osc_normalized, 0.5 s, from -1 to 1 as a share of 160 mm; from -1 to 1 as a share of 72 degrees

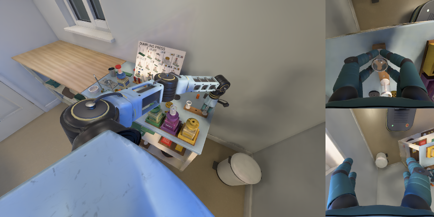R 343 -336 413, 0 0 -100, 0 100 0, 112, tips 19 -66 131, 19 66 131, -19 66 131, -19 -66 131. L 606 185 58, 0 1 -100, -99 -17 0, 1, tips 20 7 128, 19 -9 129, -19 -13 130, -19 13 130. Base. Head 48 52. Camera 104 55 631, 41 46 -79, 74 -67 0

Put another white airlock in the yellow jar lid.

[0.000, 0.000, 0.000, 0.000, 0.000, 0.000, -1.00, 0.000, 0.000, 0.000, 0.000, 0.000, 0.000, 0.000, 0.000, 0.000, 0.000, 0.000, 0.000, -0.135, -0.011, 0.430, 0.000, 0.000, 0.000, 1.00, 0.000, 0.000, 0.000, 0.000, 0.000, 0.000, 0.000, 0.000, 0.000, 0.000, 0.000, 0.000, 0.000, 0.000, 0.000, 0.000, 0.000]
